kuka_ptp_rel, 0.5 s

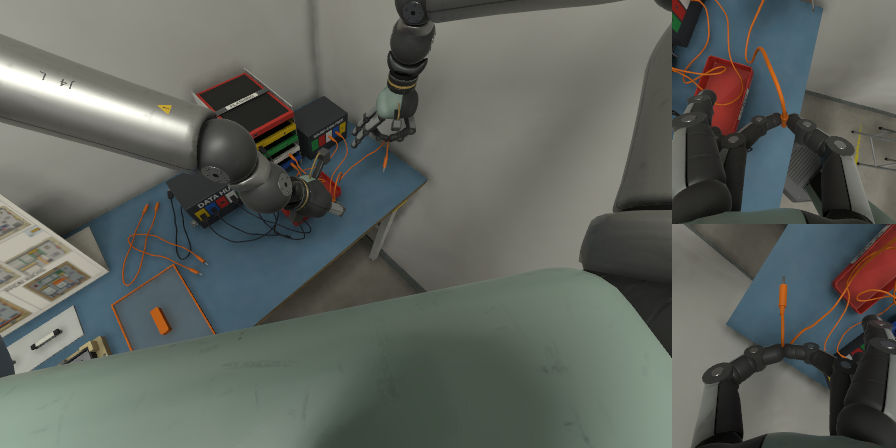R joints 120 32 -129 93 -67 23 72, 583 -241 207, 1 -1 -100, 26 97 0, 0, tips 0 -9 130, 23 88 140, 0 6 132, -23 88 140. L joints 114 18 -120 131 -36 -25 -125, 433 -63 183, 35 -48 -81, -76 -65 6, 3, tips 0 11 144, 23 -80 145, 0 -9 146, -23 -84 143. Torso joints 790. Base. Camera 120 -13 658, 47 -9 -88, -19 -98 0

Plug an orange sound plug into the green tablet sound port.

R: PTP_REL {A1 -11.63, A2 0.46, A3 2.07, A4 -1.94, A5 3.81, A6 -9.00, A7 -0.19}
L: PTP_REL {A1 1.69, A2 1.31, A3 -0.97, A4 2.91, A5 0.42, A6 -0.65, A7 0.83}
L: GRIP(0.0)
